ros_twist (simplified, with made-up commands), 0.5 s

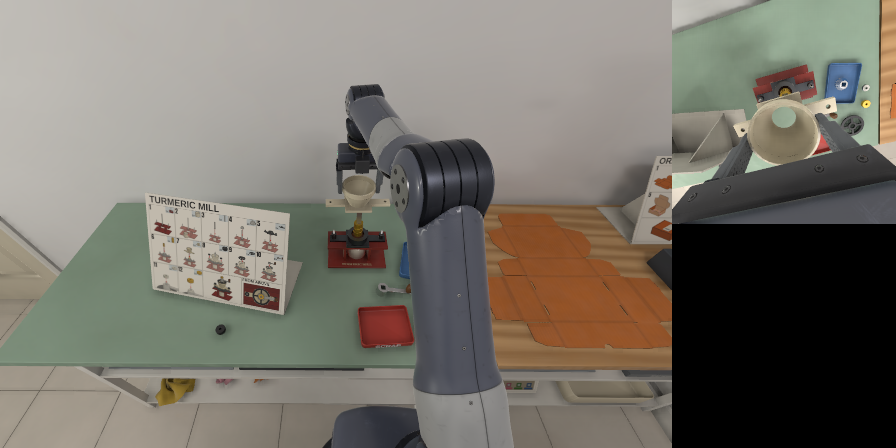R 628 166 302, 0 0 -100, 13 -99 0, 88. Base. Camera 22 163 781, 70 7 -71, 11 -99 0

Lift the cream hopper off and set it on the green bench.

twist: {linear: {x: -0.190, y: 0.079, z: -0.132}, angular: {x: 0.00, y: -0.02, z: 0.28}}
gripper: {position: 0.074}
cmd_vel: {linear: {x: 0.000, y: 0.000}, angular: {z: 0.000}}
